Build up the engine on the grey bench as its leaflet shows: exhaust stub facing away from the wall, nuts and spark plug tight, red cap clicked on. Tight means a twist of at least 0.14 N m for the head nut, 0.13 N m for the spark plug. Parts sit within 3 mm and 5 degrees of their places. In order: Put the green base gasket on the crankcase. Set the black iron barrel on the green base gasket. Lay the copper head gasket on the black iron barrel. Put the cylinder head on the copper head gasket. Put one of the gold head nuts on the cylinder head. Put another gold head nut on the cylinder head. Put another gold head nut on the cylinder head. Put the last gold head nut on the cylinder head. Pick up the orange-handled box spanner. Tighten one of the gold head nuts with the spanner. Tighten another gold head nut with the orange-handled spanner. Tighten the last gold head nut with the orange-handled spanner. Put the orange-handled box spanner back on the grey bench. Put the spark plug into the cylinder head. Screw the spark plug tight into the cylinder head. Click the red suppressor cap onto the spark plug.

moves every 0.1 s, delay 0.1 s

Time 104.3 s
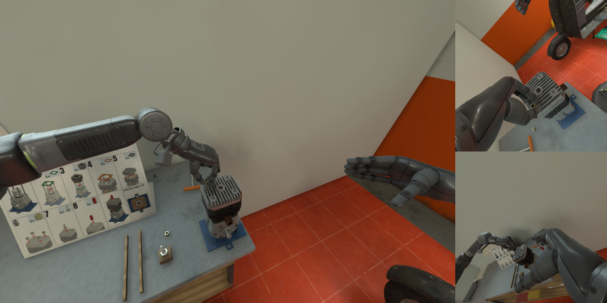C537 R575565312403518486486506599096t515488623i521606624m504606625r487607622l472604602e623511234 L483594339499600500401499483004t515465624i524447625m506447625r490457556l478458551e397545291

L500502499499560500500
L500502499499562500500e553507525
L500502499499563500500
L500502499500562500500e560492518
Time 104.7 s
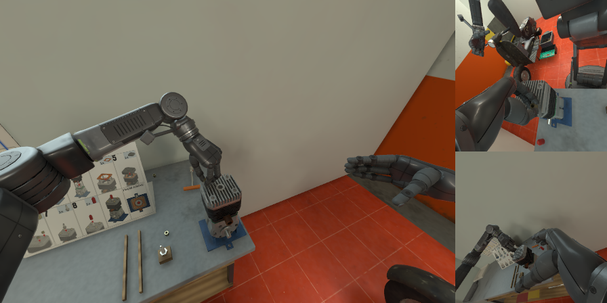C537 R575565312403518486486506599096t515488623i521606624m504606625r487607622l472604602e623512233 L483593339500600500426499567004t515465624i524446625m506447625r490457556l478458551e417553302

Re501498501 L500502498499562500500e561485514
L500501498499557500500e555479508
L500501498499553500500e550469503
L500501498500552500500e546460497
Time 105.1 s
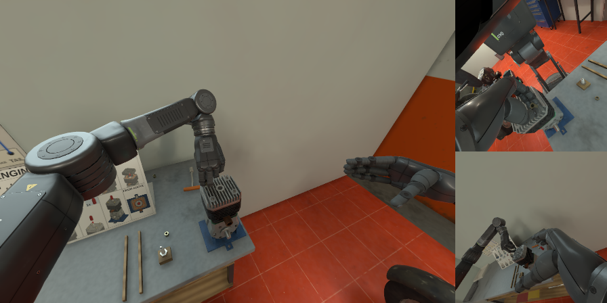C537 R575566312403518485486506599096t515488623i521606624m504606625r487607622l472604602e623512233 L483594339500600500485500599003t515465624i524446625m506447625r490457556l478458551e433549305

L499501499501555500500e543459494
L499501499500549500500
L499501499499530501500e518487495
hold
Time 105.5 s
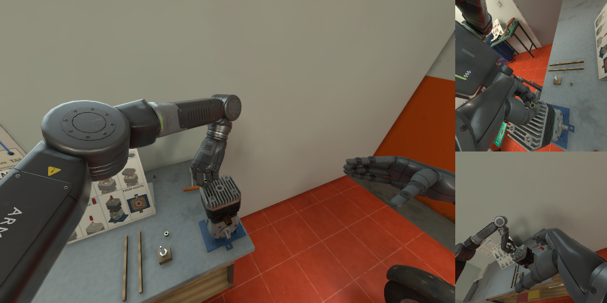C537 R575566312403518485486506599096t515488623i521606624m504606625r487607622l472604602e622512234 L482595339500600500548500587003t515465624i524446626m506447625r490457556l478458551e447535304

Lt499488496i498507498
hold
hold
L499499498
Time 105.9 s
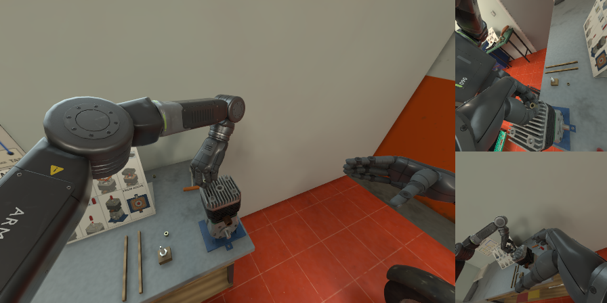C537 R575566312403518485486506599096t515488623i521606624m504606625r487607622l472604602e622512234 L482594339500600500552500585003t515465624i524446626m505447625r490457556l478458551e449534303

L499496498
hold
hold
L499497498
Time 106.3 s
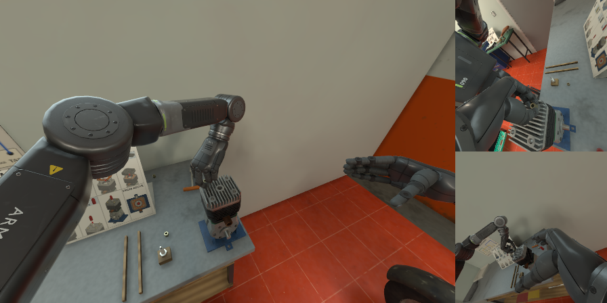C537 R575566312403518485486506599096t515488623i521606624m504606625r487607622l472604602e622512233 L482594339500600499553501585004t515465624i524446626m506447626r490457556l478458551e449534303

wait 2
L499498499t499493498i499504499m500502499
L499499499t500499500i500501500m500501500e505498499
L499500499t500501500i500499500m500499500
Lt500502500i500498500m500498500
Lt500502500i500498500m500497500
Lt500502500i500497500m500497500
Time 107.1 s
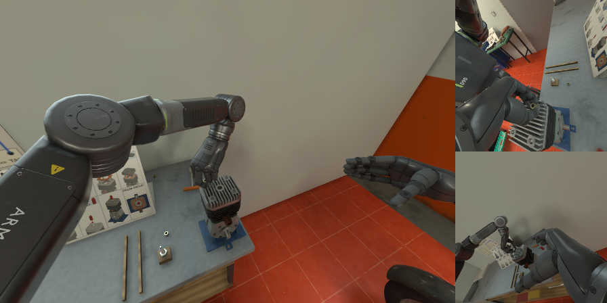C537 R575565312403518485486506599096t515488623i521606624m504606625r487607622l472604602e622512234 L482594339499600499552501585007t515467624i525444626m505445626r490457556l478458551e450533303

L499499500t500506500i500491499m500490500r500501502l500501502
Lt500504500i499492499m500491499r500502506l500501503
Lt500501500i499495500m501495500r500501504l501503504
Li499499500m501499500r500503504l501501505
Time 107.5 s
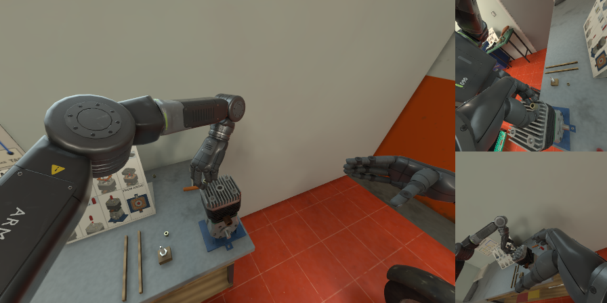C537 R575565312403518485486506599096t515488623i521606624m504606625r487607622l472604602e622512233 L483594339500600499553501585021t515472624i524436625m505436625r490459560l478459554e450533303

L498492499t500502500i500497500m501497500r500502504e503493498
L496477499e507479493
L483470497500499500500l500500502e494472491
L463476493500497500500r500500502e466479494
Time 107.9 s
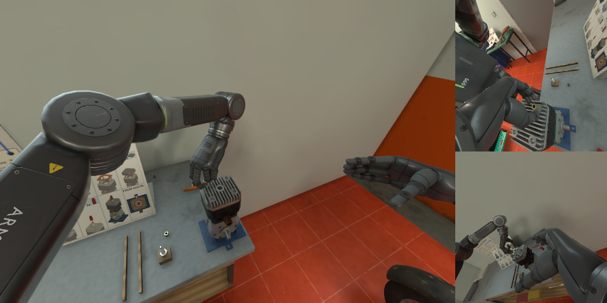C537 R575566312403518485486506599096t515488623i521606624m504606625r487607622l472604602e623512233 L482591339500600499553501585024t515472624i524433626m507433625r490461564l479460558e451530301

L445487490500495500500
L437492489500494499500r500499501
L437496489500492500500r500499501
L439499488500491500500
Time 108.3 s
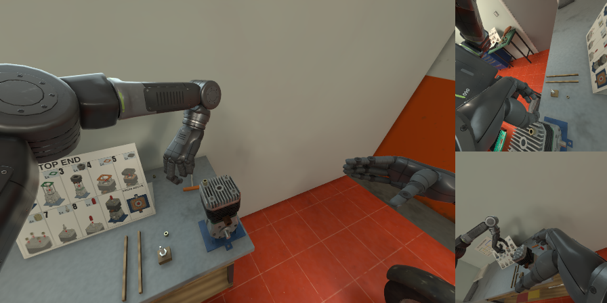C537 R574566312403518485486506599096t515488623i521606624m504606625r487607622l472604602e622512234 L464584336500600500548500588026t515473624i524433626m507432625r490461566l478461559e433523299

L441505488499490500500
L442512488499488500500
L448525489500487500500
L458539490500486500500e467517490
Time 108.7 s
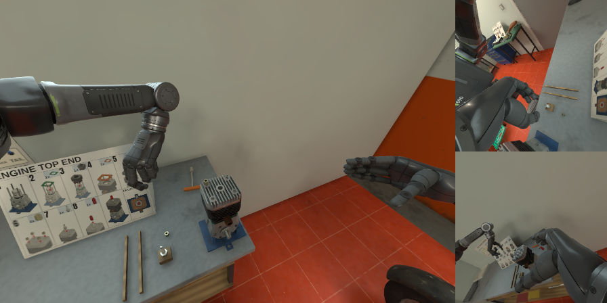C537 R575566312403518486486506599096t515488623i521606624m504606625r487607622l472604602e623512234 L439587331500600500533500594026t515473624i524433626m507432625r490460566l478461559e407525292

L473550492500487500500e479522497
L490556495500488500500e491527505
L504558498500490500500e501530511
L513560500500492500500e505537513
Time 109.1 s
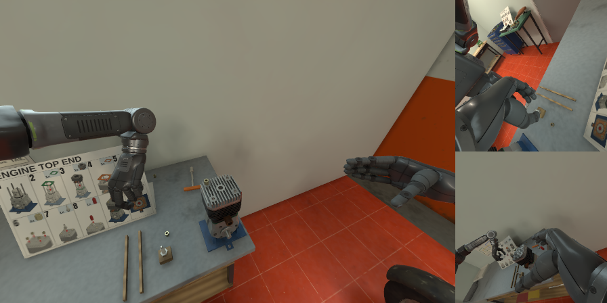C537 R575565312403518486486506599096t515488623i521606624m504606625r487607622l472604602e623512234 L431604329501600500518500598026t515473624i524433626m507432625r490460566l478461559e403531291

L518558502500494500500e509543514
L522557502500496500500e513543513
L522551502501497500500e518535514
L521545502501497500500e520530511
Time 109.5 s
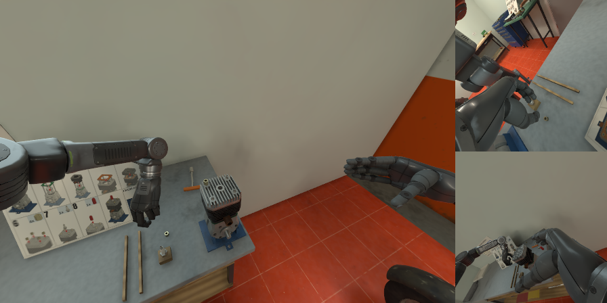C537 R575566312403518485486506599096t515488623i521606624m504606625r487607622l472604602e623512234 L437627329500600499509501600026t515473624i524433626m507432625r490460566l478461559e406547296

L515532501e515522507
L507514500e506510502
Le502501501
hold
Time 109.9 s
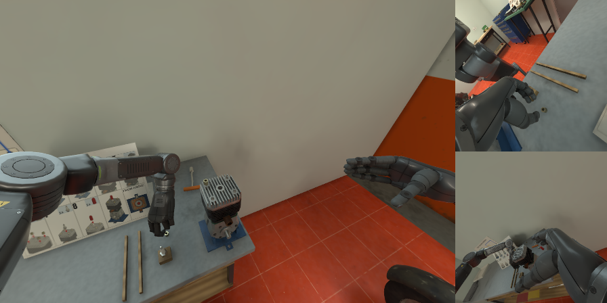C537 R575565312403518485486506599096t515488623i521606624m504606625r487607622l472604602e623512233 L443640330500600500506500600026t515473624i524433626m507432625r490460566l478461559e411556299

L499499499
L499501499
L499509499500501500500
L499518499500502500500
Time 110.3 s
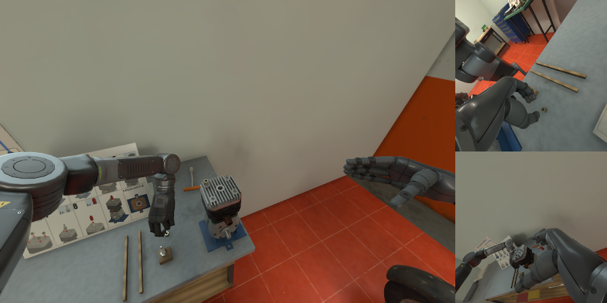C537 R575566312403518485486506599096t515488623i521606624m504606625r487607622l472604602e623512234 L443641330500600500506500600026t515473624i524433626m507432625r490460566l478461559e412557300

L499525499500502500500e504522500
L499526500501502500500e503524499
L499523500e504519499
L499518500
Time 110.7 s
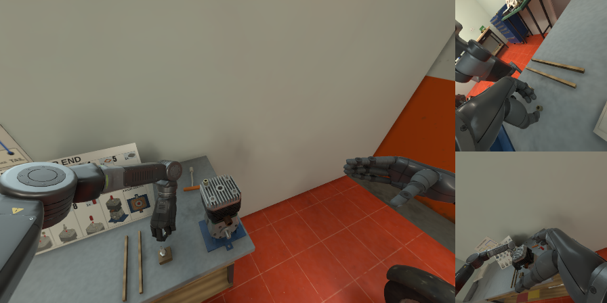C537 R575566312403518485486506599096t515488623i521606624m504606625r487607622l472604602e623512234 L443649330500600500509500600026t515473624i524433626m507432625r490460566l478461559e413563300

L499510500
hold
hold
hold
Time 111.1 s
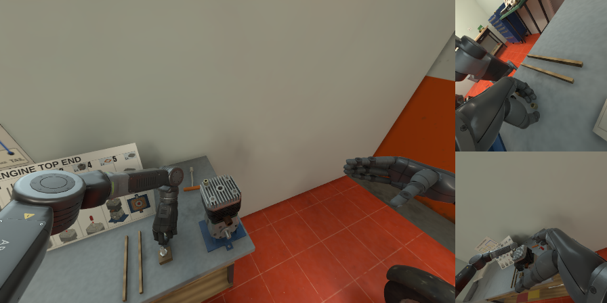C537 R575566312403518485486506599096t515488623i521606624m504606625r487607622l472604602e623512234 L443655330500600500509500600026t515473624i524433626m507432625r490460566l478461559e414567300

Lt500495500i500506500m500505500
hold
Lt500495500i500506500m500505500
Lt500495500i500506500m500505500
Lt500496500i500506500m500505500
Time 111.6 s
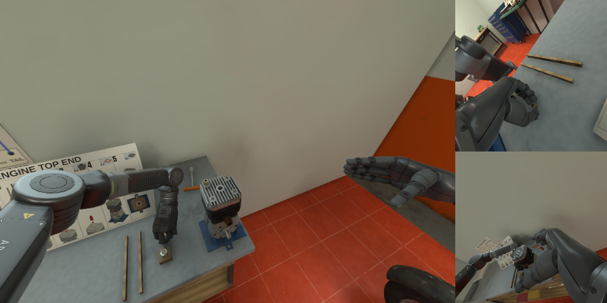C537 R575566312403518485486506599096t515488623i521606624m504606625r487607622l472604602e623512234 L443654330500600500509500600016t515469624i524438626m507437625r490460566l478461559e414567300

Lt500495500i500506500m500505500
Lt500495500i500507500m500506500
Lt500497499i499503499m500501499
Lt501493497i498504498m499503498r500500499l501500499
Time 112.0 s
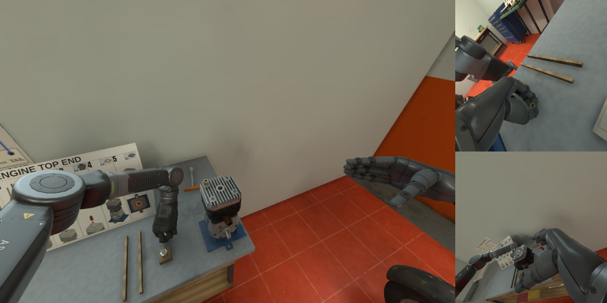C537 R575566312403518485486506599096t515488623i521606624m504606625r487607622l472604602e623512234 L443654330500600500509500600008t515466625i525444627m507442626r490460566l478461559e414567300

Lt502487495i498505497m499505497r500500497l501500497
L499497499t502486495m499506497
L500493499t501488496i499505498m500507497r500500497
L499488499r500500497l500500498
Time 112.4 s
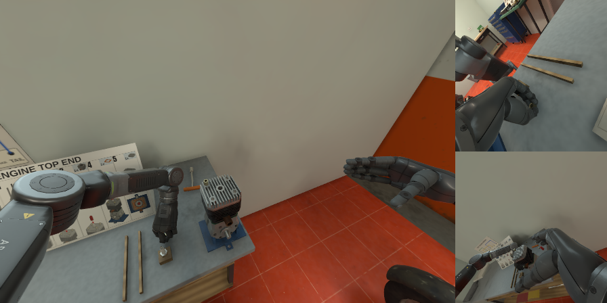C537 R575566312403518485486506599096t515488623i521606624m504606625r487607622l472604602e623512234 L443654330500600500509500600004t516463624i523446625m506442625r490460563l479460557e414566300

L499486499t499489497m500508497l500500498
L499482500r500500497l500499498
L499479500
L499481499r500499497l500499498
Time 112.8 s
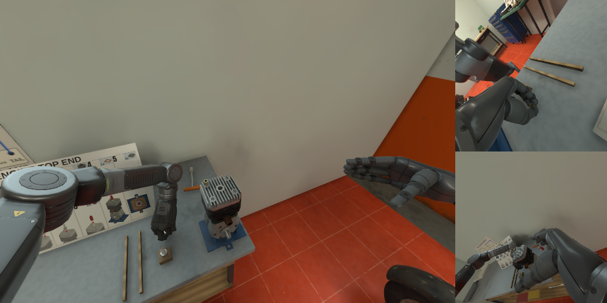C537 R575566312403518485486506599096t515488623i521606624m504606625r487607622l472604602e623512234 L443649330500600501509499600005t516463624i523446625m506442626r490460561l479460555e412564299

L499489499
hold
Li499504499m499508496r500499498l500499498
hold
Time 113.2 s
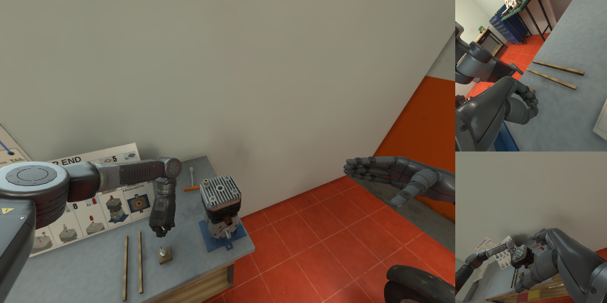C537 R575566312403518485486506599096t515488623i521606624m504606625r487607622l472604602e623512234 L443644330500600501509499600005t515464624i523446625m506442626r490459558l478459553e411561299

L498497499500499499500e500496501
L493486498500495499500t499489496r499499499e492490498
L486471497500489500500e481480492
Re500501500 L480457495500482500500e471475486
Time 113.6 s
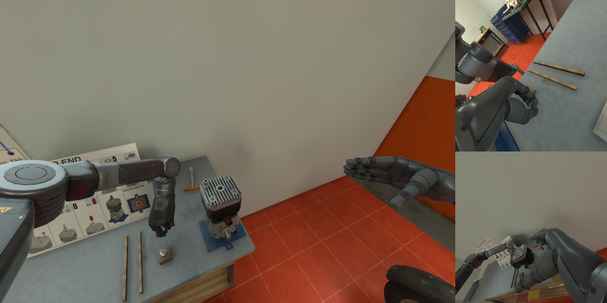C537 R575566312403518485486506599096t515488623i521606624m504606625r487607622l472604602e623512234 L442643329500600500507500600004t515463624i523447625m506442625r490458556l478458551e410559299

L477449494500476500500e466472481
L478446493500471500500e464471476
L482448493499468500500e466476474
L487454494499466499500e469479473
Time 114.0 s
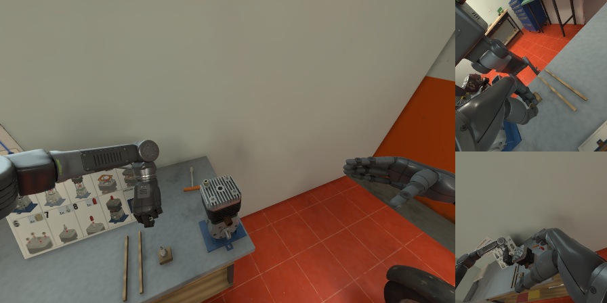C537 R575566312403518485486506599096t515488623i521606624m504606625r487607622l472604602e623512234 L435625328500600501478499597004t515463624i523447625m506442625r490458556l478458551e397549292

L492458495500466499500e472481473
L496464495500465500500t498489496i500503499r500499500e475483473
L499469495499465500500e477486473
L502472496499465499500e479487473
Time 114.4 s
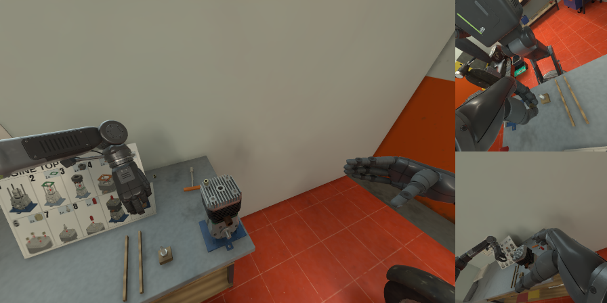C537 R575566312403518485486506599096t515488623i521606624m504606625r487607622l472604602e623512234 L431606325500600501432499573004t515463624i524447625m506442625r490458556l478458551e384539278

L504475496500466499500e481487473
L507478496500466499500
L509480497500466500500
L512482497500465500500
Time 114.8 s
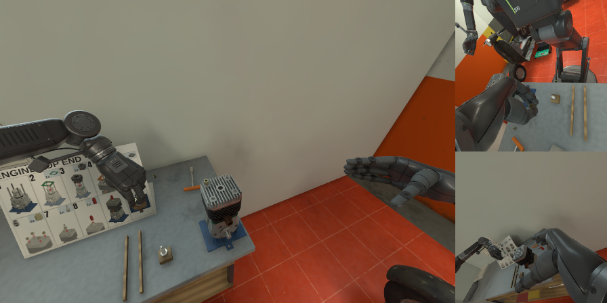C537 R575566312403518485486506599096t515488623i521606624m504606625r487607622l472604602e623512234 L434597324500600500406500534004t514463624i524447625m506442626r490457556l478458551e377535268

L513485498500465500500
L515487498500465499500
L517488498500466499500
L519489498500466499500
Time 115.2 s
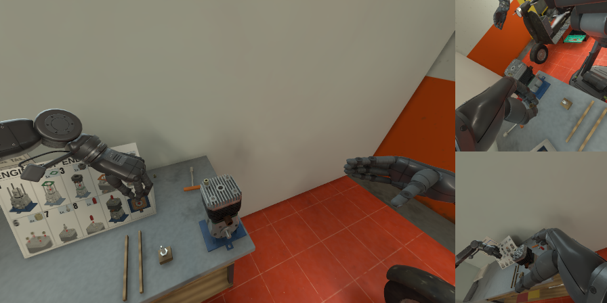C537 R575565312403518485486506599096t515488623i521606624m504606625r487607622l472604602e623512234 L439592324500600500400500493004t514463624i524447625m506442626r490457556l478458551e374533261

L521490499500465499500
L523492499500465500500e505480494
L525493500500466500500e511474500
L526495500500468499500e520465505
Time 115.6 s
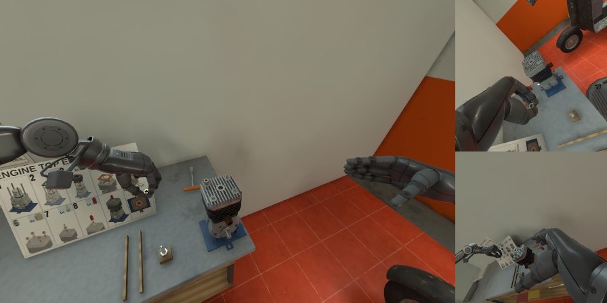C537 R575565312403518485486506599096t515488623i521606624m504606625r487607622l472604602e623512234 L447588323500600500414500449004t514463624i524447625m506442626r490457556l478458551e374526257

L525496501500469499500e526460508
L525498500500470499500e527470514
L527499501500470500500e525484523
L530499502500470500500e530487529
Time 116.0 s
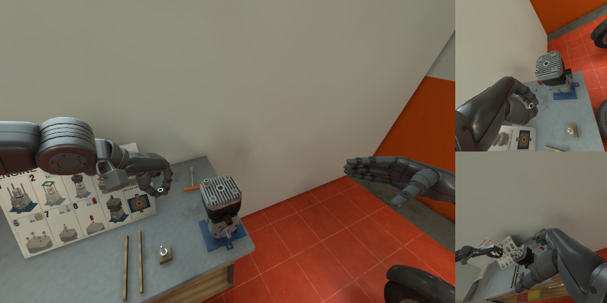C537 R575566312403518485486506599096t515488623i521606624m504606625r487607622l472604602e623512234 L458587323500600500446500416004t514463624i524447625m506442626r490457556l478458551e384512262

L534500503500468499500i499502499m500509496e543482534
L539501504500466499500e558477537
L546503504500465499500e571478540
L548504504500466500500e577484536
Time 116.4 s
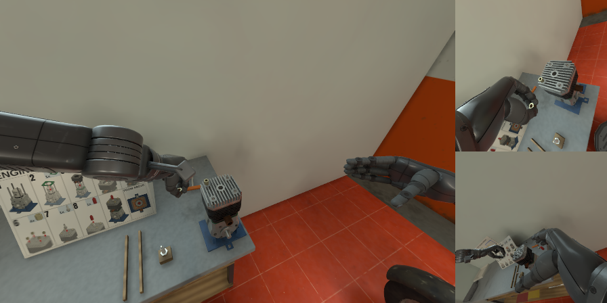C537 R575565312403518485486506599096t515488623i521606624m504606625r487607622l472604602e623512234 L470587324500600500480500402004t514463624i524447625m506442626r490457556l478458551e398506272

L545505504500471500500e570496533
L536505504500478500500e551508527
L519502502501488499500e526509517
L505501500
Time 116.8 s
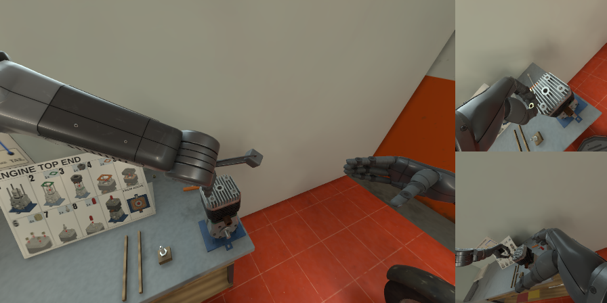C537 R575566312403518485486506599096t515488623i521606624m504606625r487607622l472604602e622512234 L487589325500600500519500402004t514463624i524447625m506442626r490457556l478458551e423503285

hold
hold
L499502501499500500500
L500505502
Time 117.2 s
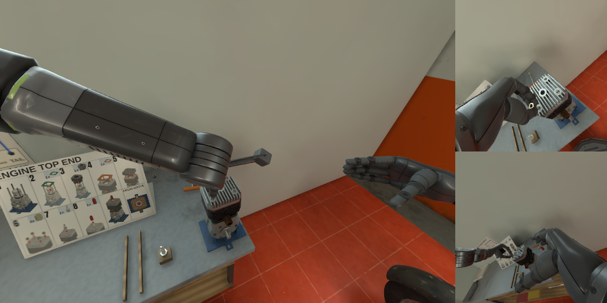C537 R575566312403518485486506599096t515488623i521606624m504606625r487607622l472604602e623512234 L489589325500600501523501403004t514463624i524447625m506442626r490457556l478458551e425505287

L499508502
L498507501
L498505500
hold
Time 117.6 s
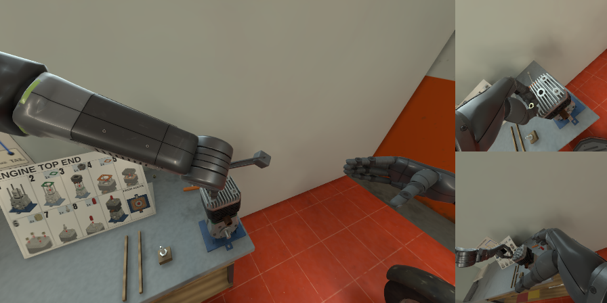C537 R575566312403518485486506599096t515488623i521606624m504606625r487607622l472604602e623512234 L489592326500600500523500403004t514463624i524447625m506442626r490457556l478458551e425506288

Lt498490497m500510495
hold
hold
hold
